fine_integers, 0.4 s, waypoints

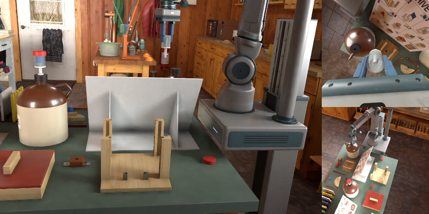R 323 -165 384, 0 -1 -100, 75 66 0, 37. Base. Camera 523 1143 487, -14 -95 -29, -99 13 5
32281,-16467,38445,12974,28582,-101,3695,0,0,0

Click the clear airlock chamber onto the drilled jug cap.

26776,-22668,36131,12994,28598,-187,2715,0,1,0
